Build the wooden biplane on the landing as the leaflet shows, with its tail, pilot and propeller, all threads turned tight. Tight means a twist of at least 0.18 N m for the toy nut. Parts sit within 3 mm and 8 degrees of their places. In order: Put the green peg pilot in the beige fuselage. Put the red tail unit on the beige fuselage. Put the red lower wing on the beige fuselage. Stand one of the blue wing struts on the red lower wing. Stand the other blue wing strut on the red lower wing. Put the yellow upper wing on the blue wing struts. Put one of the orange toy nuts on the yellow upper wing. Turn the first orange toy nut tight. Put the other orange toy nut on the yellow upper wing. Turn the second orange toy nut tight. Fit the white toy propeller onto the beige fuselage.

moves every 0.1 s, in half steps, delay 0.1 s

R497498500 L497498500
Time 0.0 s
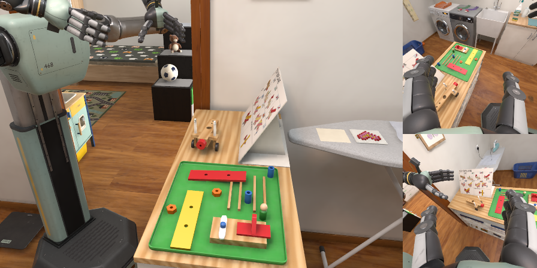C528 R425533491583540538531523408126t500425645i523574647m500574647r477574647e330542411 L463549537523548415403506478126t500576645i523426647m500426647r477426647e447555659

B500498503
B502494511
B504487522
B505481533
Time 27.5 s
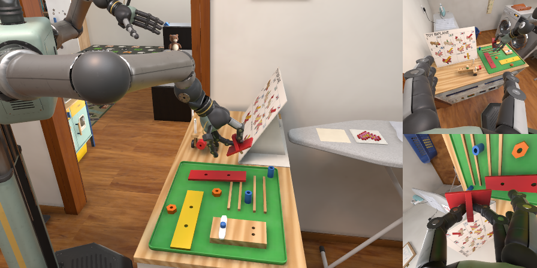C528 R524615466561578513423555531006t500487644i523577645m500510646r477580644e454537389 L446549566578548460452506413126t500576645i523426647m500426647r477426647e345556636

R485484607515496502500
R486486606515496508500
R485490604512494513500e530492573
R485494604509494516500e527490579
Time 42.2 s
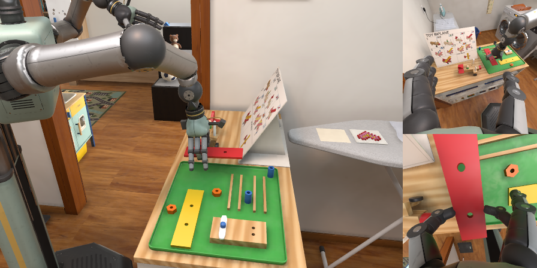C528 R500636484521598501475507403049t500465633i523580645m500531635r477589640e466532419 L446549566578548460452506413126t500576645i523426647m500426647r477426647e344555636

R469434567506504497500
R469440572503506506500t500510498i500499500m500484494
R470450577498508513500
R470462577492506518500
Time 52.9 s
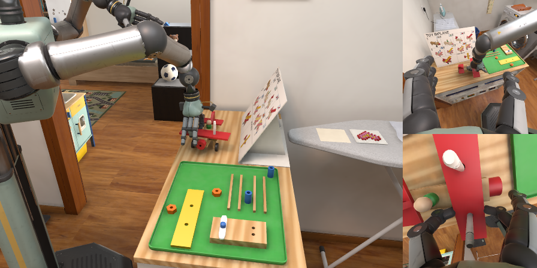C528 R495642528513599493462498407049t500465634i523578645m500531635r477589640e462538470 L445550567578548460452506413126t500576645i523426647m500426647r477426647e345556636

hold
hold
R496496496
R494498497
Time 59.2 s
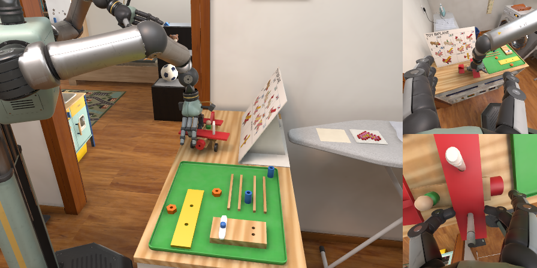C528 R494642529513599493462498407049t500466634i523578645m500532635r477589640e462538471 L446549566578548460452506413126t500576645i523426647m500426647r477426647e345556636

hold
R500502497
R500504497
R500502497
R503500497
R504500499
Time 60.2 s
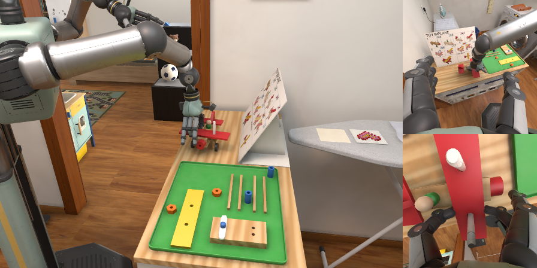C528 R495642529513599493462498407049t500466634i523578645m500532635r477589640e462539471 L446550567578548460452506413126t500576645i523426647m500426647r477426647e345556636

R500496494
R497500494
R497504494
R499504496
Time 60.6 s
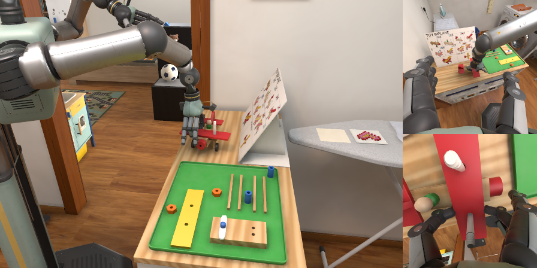C528 R495642529513599493462498407049t500465634i523578645m500532635r477589640e462538471 L446550567578548460452506413126t500576645i523426647m500426647r477426647e345556636

R499506496
R496506496
R496502496
R496500496
R497502494
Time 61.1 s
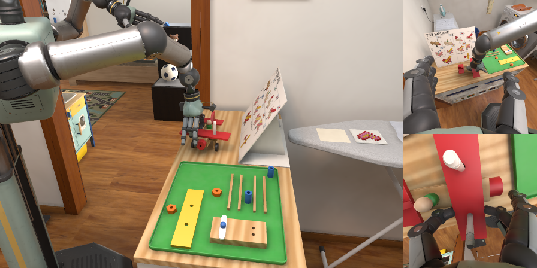C528 R495642529514599493462499407049t500465633i523578645m500531634r477589640e462539470 L445550567578548460452506413126t500576645i523426647m500426647r477426647e345556636

R499504496
hold
R497506497
R496506496
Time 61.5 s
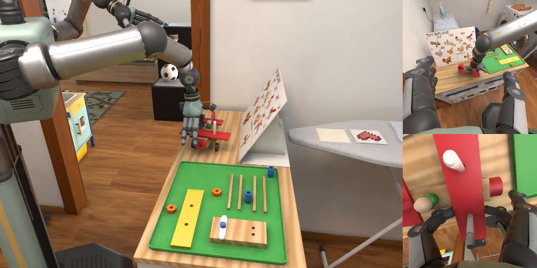C528 R495642529514599493462499407049t500465633i523578645m500531634r477589640e462539470 L445549567578548460452506413126t500576645i523426647m500426647r477426647e345556636

R496502496
Rm500485496
hold
R497504497
R497506497
hold
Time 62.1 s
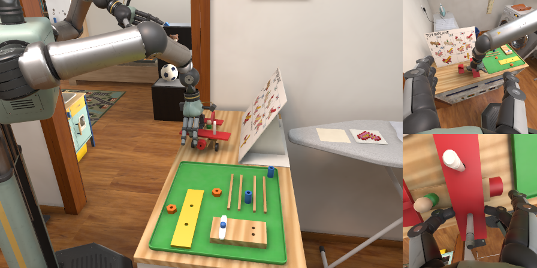C528 R495643529514599493462499407049t500465633i523578645m500531634r477589640e462539470 L445549567578548460452506413126t500576645i523426647m500426647r477426647e345556636

R496506496
R494502497
hold
R497504497
R497506497
hold
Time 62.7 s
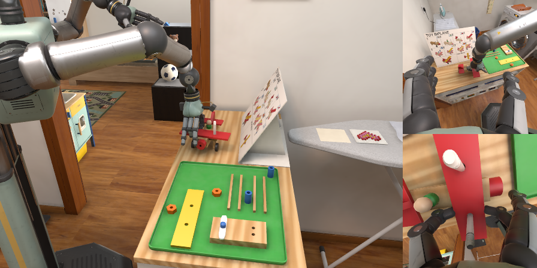C528 R495643529514599493462499407049t500465633i523578645m500531634r477589640e462539470 L446550567578548460452506413126t500576645i523426647m500426647r477426647e345556636

hold
R494502497
R494500497
R497502497
R497504497
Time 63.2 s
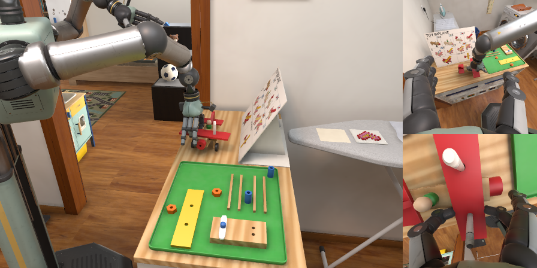C528 R495642529513599493462498407049t500465633i523578645m500531634r477589640e462539470 L446550567578548460452506413126t500576645i523426647m500426647r477426647e345556636

hold
R497506497
hold
R494504497
R497502497
hold
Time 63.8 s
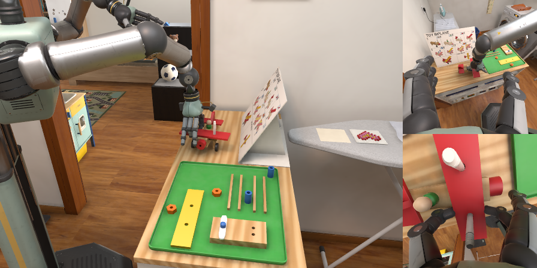C528 R495642529514599493462499407049t500465633i523578645m500531634r477589640e462539470 L445549567578548460452506413126t500576645i523426647m500426647r477426647e345556636

R497504497
hold
R497506497
hold
R494502497
R497502497
hold
R497504497
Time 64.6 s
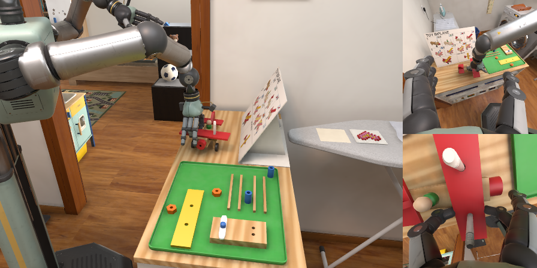C528 R495642529514599493462499407049t500465633i523578645m500531634r477589640e462539470 L445549567578548460452506413126t500576645i523426647m500426647r477426647e345556636

hold
R497506497
R497504497
R497502497
hold
hold
R497504497
hold
R497506497
R497504497
R497502497
hold
hold
R497504497
R497506497
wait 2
R499502496
hold
R496500496
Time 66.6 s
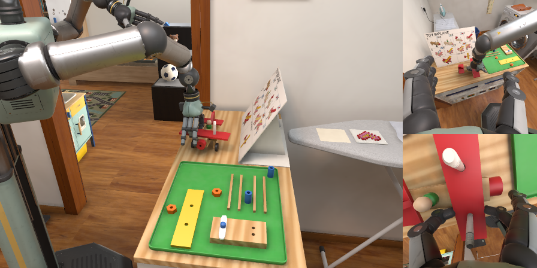C528 R495642529513599493462499407049t500465633i523578645m500531634r477589640e462539470 L445550567578548460452506413126t500576645i523426647m500426647r477426647e345556636

hold
R499500496
R497498494
hold
R499500496
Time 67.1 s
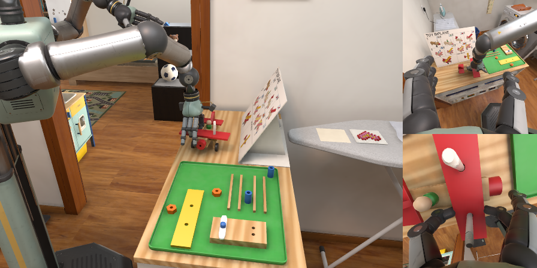C528 R494642528513599493462498407049t500465634i523578645m500531635r477589640e462538470 L446550567578548460452506413126t500576645i523426647m500426647r477426647e345556636

R497502497
R497502497
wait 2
R497504497t500506498m500492498
Rt500501500m500499500
Rt500499501m500500501
Rt500499502m500500502
Rt500499503m500500503
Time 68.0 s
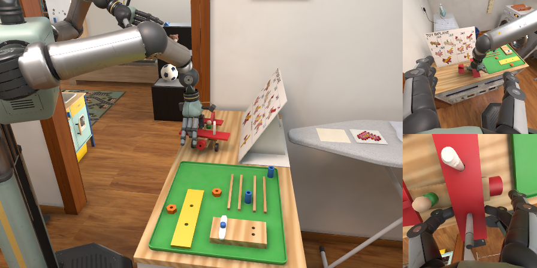C528 R494643528513599493462498407052t500464634i523578645m500533635r477589640e462539470 L445550567578548460452506413126t500576645i523426647m500426647r477426647e345556636

R499498496t500499503m500501503
Rt500498504m500502505
R499494499t500498503m500502503
R499482499m500500501
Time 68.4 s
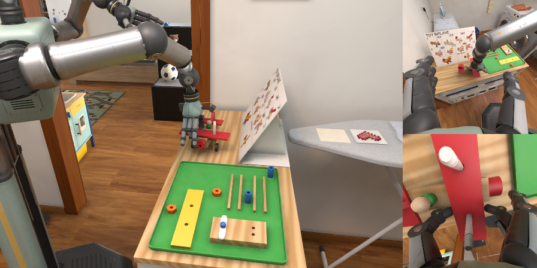C528 R494643528513599493462498407056t500461638i523578645m500535640r477589640e462539470 L446550567578548460452506413126t500576645i523426647m500426647r477426647e345556636

R499466499
R500454497
R497450497i500510495m500502500r500505496
R497454497t500500499i500514492m500503500r500509493
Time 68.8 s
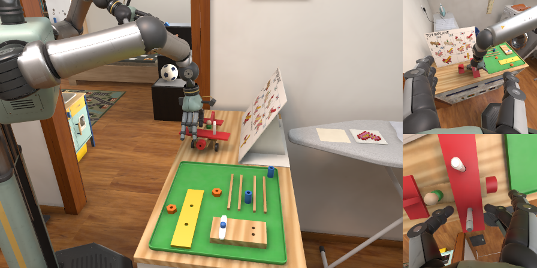C528 R494636528513599493462498407057t500460640i523578645m500535640r477589640e462535469 L446550567578548460452506413126t500576645i523426647m500426647r477426647e345556636

R499462499t500499499i500514492m500503500
R500476497i500513492m500503500r500507495
Ri500510493
Ri500508493r500504497
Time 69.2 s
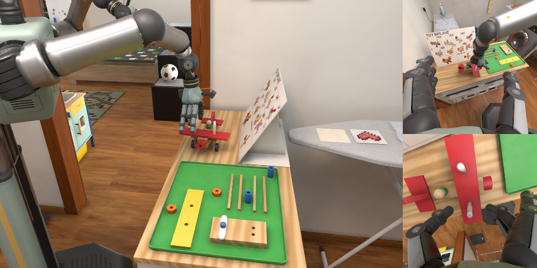C528 R494629528513599493462498407061t500460639i523596635m500538640r477596635e461530468 L445549567578548460452506413126t500576645i523426647m500426647r477426647e345556636

R497500497r500505496
Rr500505496
Ri500507494r500504496
hold
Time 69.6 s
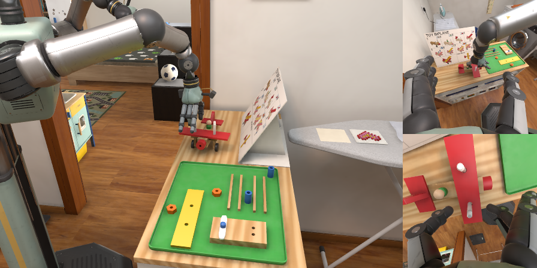C528 R494629528513599493462498407062t500459639i523598633m500539640r477601631e461530468 L446550567578548460452506413126t500576645i523426647m500426647r477426647e345556636

Ri500504496
hold
hold
Rt500498501i500504497m500502501
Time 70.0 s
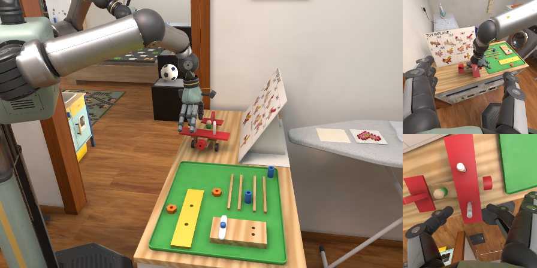C528 R494629528513599493462498407062t500459639i523600632m500539640r477602629e461530468 L446550567578548460452506413126t500576645i523426647m500426647r477426647e345556636

Rt500490505i500503498m500510505
Rt500477507i500504497m500519507
Rt500472506i500501499m500528506
Rt500476502m500525502
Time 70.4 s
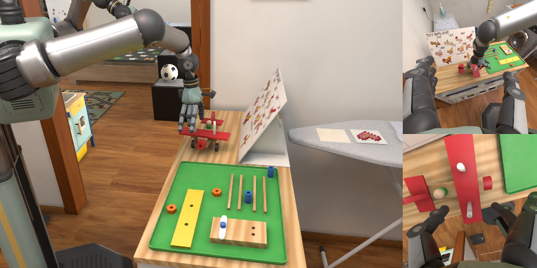C528 R494629528513599493462498407091t500445645i523602630m500553646r477602629e461530468 L446550567578548460452506413126t500576645i523426647m500426647r477426647e345556636

hold
Rt500492499
hold
hold
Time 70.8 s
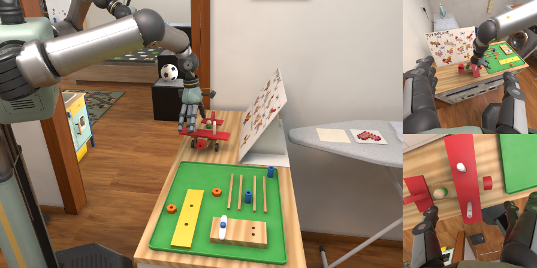C528 R494629528513599493462498407126t500426645i523603629m500574647r477602629e461530468 L446550567578548460452506413126t500576645i523426647m500426647r477426647e345556636

R503492489509516495500t500504500m500497500
R511484482516536488500t500508500m500493500
R518476472526556484500t500510500m500490500
R520470465533568480500t500510499m500490499
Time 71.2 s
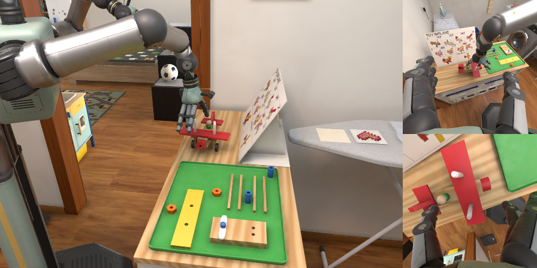C528 R496627526519598498446509416120t500430646i523603629m500568647r477602629e463530462 L446550567578548460452506413126t500576645i523426647m500426647r477426647e345556636

R521468461539574480500t500509499m500490499
R521470461543578485500t500507500m500490500e512504410
R523472460546578490500t500506500m500489500
R524474461547576492500t500506500m500489500
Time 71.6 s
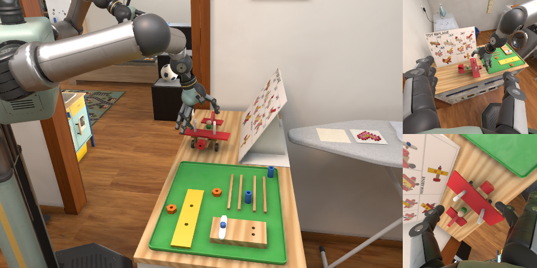C528 R501621519535593513414538465098t500440645i523603629m500556647r477602629e467530442 L446549566578548460452506413126t500576645i523426647m500426647r477426647e345556636

R524478458547574495500t500507499m500488500
R527480459548572499500t500508499m500489500
R530480456552574503500t500508499m500488500
R531482457552572506500t500508500m500488500e491522435
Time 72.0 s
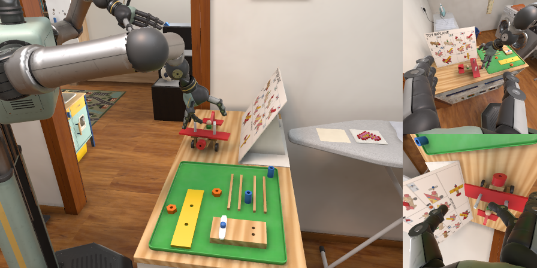C528 R507617511548584523414541530077t500448645i523603629m500542647r477602629e467535425 L446549567578548460452506413126t500576645i523426647m500426647r477426647e344556636

R531484457552572509500t500509500m500488500e491520446
R533486459551570510500t500509500m500494500
R535488459550570513500t500509500m500495500
R534490460550570516500t500509500m500496500
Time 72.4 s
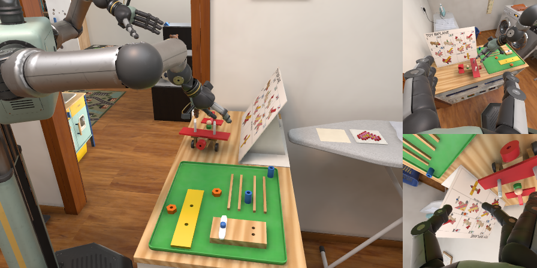C528 R514613502557578527444513581056t500457645i523603629m500531647r477602629e465540411 L446549566578548460452506413126t500576645i523426647m500426647r477426647e344556636

R537490460552572517500t500510500
R537492460552570517500m500499500e492518474
R537494460550570519500t500504499i500499501m500492498r500499501e492512480
R538496462550572519500t500501500i500499500m500499500r500501500
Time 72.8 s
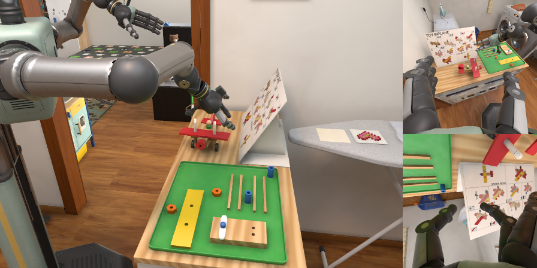C528 R523612494561575525494473596044t500466645i523603629m500527647r477602629e463545404 L446549566578548460452506413126t500576645i523426647m500426647r477426647e345556636

R540500463549572520500t500503500i500499500m500501500
R541504465547572522500t500502500m500499500r500499500
R539508466547574522500t500508499i500498502m500489497r500497503
R537512469547572519500t500502500i500501499m500501500r500501499
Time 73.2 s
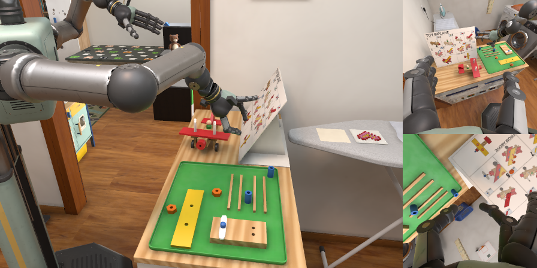C528 R532612487561577519547445569039t500469645i523601630m500525646r477601631e462549402 L446549566578548460452506413126t500576645i523426647m500426647r477426647e345556636

R537516469547574519500t500502500i500501500r500504496e505520509
R536518472545572519500i500502499m500507502r500503497e508518514
R536524474546574517500r500503497e506520521
R533532477545576516500r500502498
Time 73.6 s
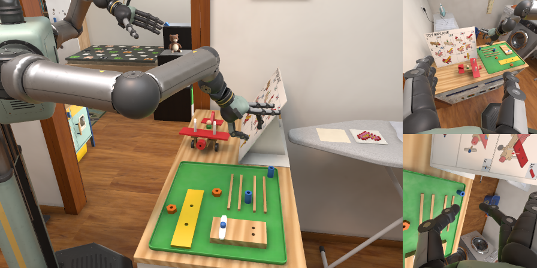C528 R541616480559579513579439510037t500471644i523603629m500526646r477600631e463553404 L446549566578548460452506413126t500576645i523426647m500426647r477426647e344555636

R532532481543574514500
R528536483542572513500
R520530487534560510500
R514522492525546507500e502542523
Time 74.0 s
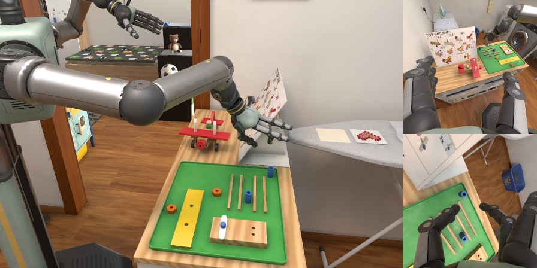C528 R547624476556582507573455449038t500471644i523603629m500527647r477600632e465560409 L446550566578548460452506413126t500576645i523426647m500426647r477426647e345556636

R510518493521538505500e495576527
R509522492520538504500e488596531
R512526489523542504500e482600539
R512528489524544502500e477594546
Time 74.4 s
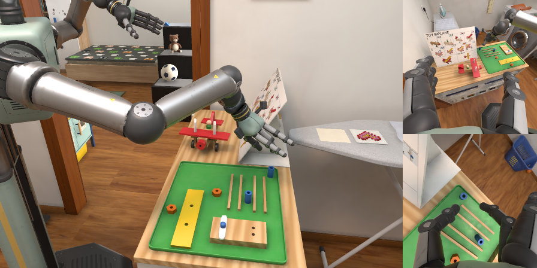C528 R550629476555584504554468422038t500471644i523603629m500527647r477600632e463574414 L446549566578548460452506413126t500576645i523426647m500426647r477426647e345556636

R510530490525548504500e474584546
R509530492527552502500e473574547
R510534493528554501500e472566543
R509528495524546499500e476548530
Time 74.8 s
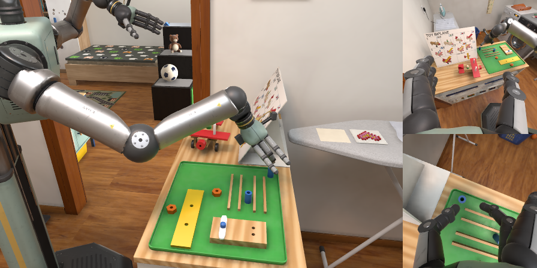C528 R553636475553585501522488403038t500471644i523603629m500527647r477600632e458593424 L446549566578548460452506413126t500576645i523426647m500426647r477426647e345556636

R507520496518536499500e482532522
R503510497511522500500
R500502497504510499500
hold
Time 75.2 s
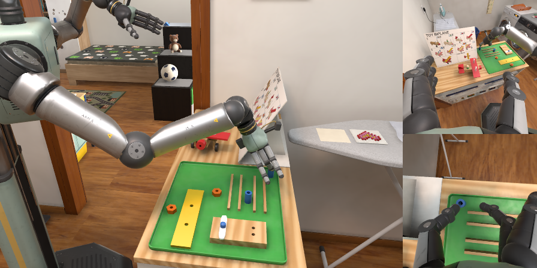C528 R554640474552586500499500400038t500471644i523603629m500527647r477600632e454601429 L446549566578548460452506413126t500576645i523426647m500426647r477426647e345556636

hold
R497498500
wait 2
R499498501
hold
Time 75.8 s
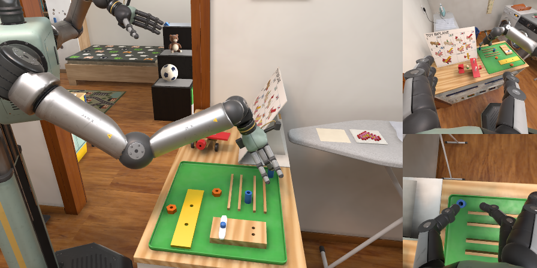C528 R554640474553585499499500400038t500471644i523603629m500527647r477600632e454601428 L446549566578548460452506413126t500576645i523426647m500426647r477426647e345556636

hold
hold
R497498503500494500500
R497502508500486500500e497504503
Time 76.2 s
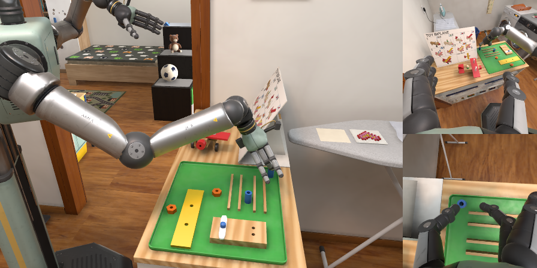C528 R554640475553585499499500400038t500471644i523603629m500527647r477600632e454601429 L446549566578548460452506413126t500576645i523426647m500426647r477426647e345556636

R498504513499480499500e494508505
R498506515497478500500e495508507
R499512514499480499500e495508507
R504522510499484499500e494510505
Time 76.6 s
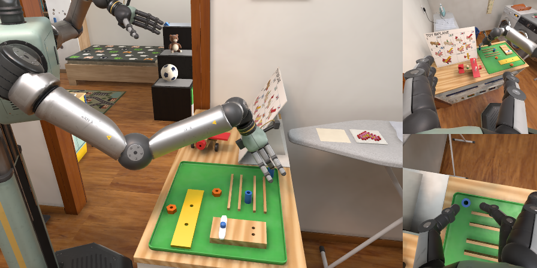C528 R554641478552585505512499401038t500471644i523603629m500527647r477600632e453603429 L446549566578548460452506413126t500576645i523426647m500426647r477426647e345556636

R505530506e494508505
R507534502t500501501m500498500e497504503
R506532500t500504501m500495500
R506526500t500508500m500491500
